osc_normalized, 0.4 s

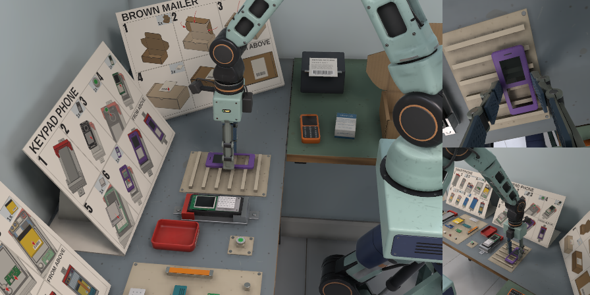R 431 -141 38, 3 1 -100, 2 -100 -1, 51. Camera 242 895 870, 16 -78 -61, -99 -16 -5

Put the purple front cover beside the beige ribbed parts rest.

[0.000, -0.001, -0.002, -0.001, -0.005, 0.000, 0.04]
